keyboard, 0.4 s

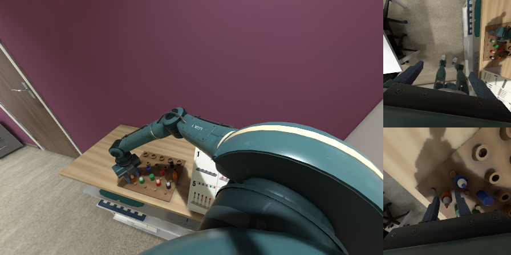R -305 596 383, 0 100 0, 66 0 75, 38. L -372 187 26, 0 100 0, 61 0 79, 110. Base. Head -52 36. Camera 630, 0 59 81, 100 0 0

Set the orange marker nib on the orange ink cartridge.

R> f4 x18
